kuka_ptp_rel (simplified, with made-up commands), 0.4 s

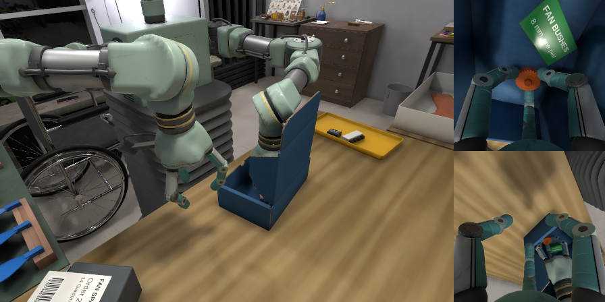R joints 117 48 -112 102 -96 98 89, 474 -246 145, -6 13 -99, -34 93 14, 58, tips 0 -37 146, 32 18 147, -32 19 146. L joints 90 3 -96 78 -121 102 100, 511 -57 19, 0 0 -100, 55 83 0, 33, tips 0 22 146, 22 -13 146, -22 -13 146. Torso joints 264. Base. Camera 806 -463 485, -61 56 -56, 70 71 -5

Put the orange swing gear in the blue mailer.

R: GRIP(58.5)
L: GRIP(40.5)
L: SET_thumb({thumb_x 0.0, thumb_y 10.8, thumb_z 2.8})
L: SET_index({index_x 14.3, index_y -7.8, index_z 4.3})
L: SET_middle({middle_x -14.4, middle_y -6.6, middle_z 4.2})
